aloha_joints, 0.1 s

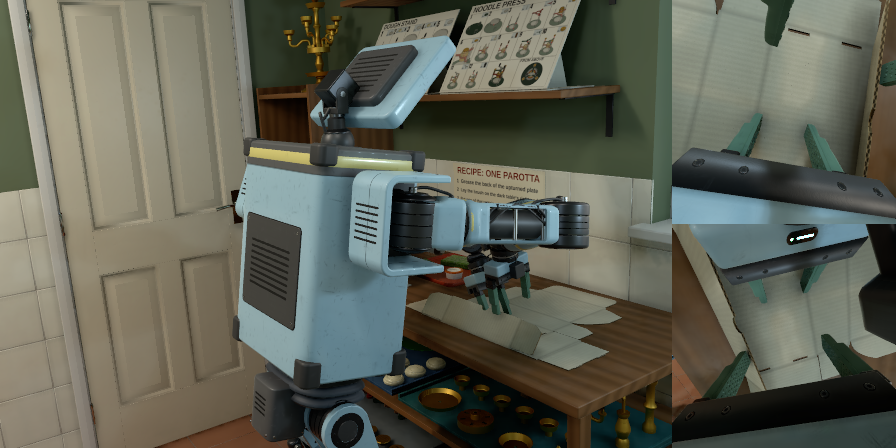R joints 92 18 -99 90 73 -76 -15, 484 -49 82, 16 0 -99, 99 0 16, 100. L joints 76 20 -86 72 88 -59 -43, 512 25 18, 0 -44 -90, -100 0 -1, 59. Torso joints 508. Base. Camera -680 -1137 650, 50 84 -21, 85 -53 -7
[1.331, 0.352, -1.504, 1.259, 1.529, -1.030, -0.759, 0.54, 1.601, 0.317, -1.719, 1.564, 1.276, -1.334, -0.268, 0.91, 0.508, 0.000, 0.000, 0.000]

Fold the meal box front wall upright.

[1.315, 0.344, -1.516, 1.247, 1.516, -1.016, -0.763, 0.55, 1.637, 0.327, -1.715, 1.598, 1.310, -1.354, -0.256, 0.91, 0.508, 0.000, 0.000, 0.000]
